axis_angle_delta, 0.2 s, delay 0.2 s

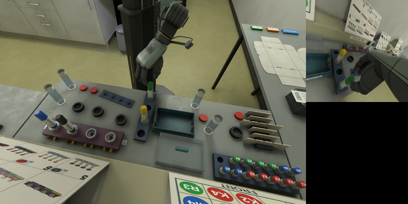R 261 -318 162, -1 0 -100, -23 -97 0, 37, tips 19 28 149, 31 84 150, 8 84 150, -13 48 80. Base. Camera 572 -648 622, -38 43 -82, 73 68 2

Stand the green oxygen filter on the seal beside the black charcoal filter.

position: -0.1 -0.1 -2.4; gripper: 3.7; thumb: 0.0 0.0 0.0; index: -0.1 0.0 0.0; ring: 0.0 0.0 0.0
base: 0.0 0.0 0.0
